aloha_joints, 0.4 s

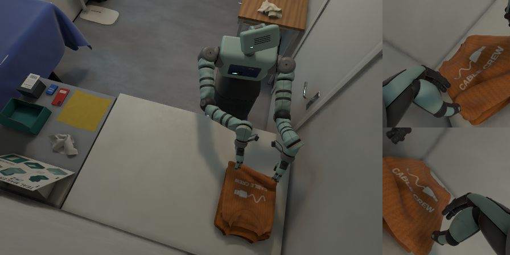R joints 89 12 -32 63 48 -104 80, 704 19 159, 17 0 -99, 98 -4 17, 36, tips 13 15 104, 18 63 105, 3 63 105. L joints 81 17 13 65 45 -111 33, 736 207 182, 8 -1 -100, -99 14 -8, 35, tips 13 -15 105, 18 -63 105, 3 -63 106. Torso joints 157. Base. Camera 1067 -180 1315, -41 -6 -91, -17 99 1
[1.410, 0.295, 0.223, 1.138, 0.790, -1.929, 0.570, 0.43, 0.013, -0.015, 0.105, 0.018, -0.063, 0.105, 0.003, -0.063, 0.106, 1.551, 0.203, -0.560, 1.103, 0.845, -1.813, 1.401, 0.44, 0.013, 0.015, 0.104, 0.018, 0.063, 0.105, 0.003, 0.063, 0.105, 0.157, 0.000, 0.000, 0.000]

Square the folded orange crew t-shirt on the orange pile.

[1.472, 0.319, 0.185, 0.990, 0.744, -1.801, 0.524, 0.43, 0.013, -0.015, 0.105, 0.018, -0.062, 0.105, 0.003, -0.062, 0.106, 1.677, 0.189, -0.525, 0.861, 0.896, -1.738, 1.274, 0.44, 0.013, 0.015, 0.104, 0.018, 0.064, 0.105, 0.003, 0.063, 0.105, 0.157, 0.000, 0.000, 0.000]
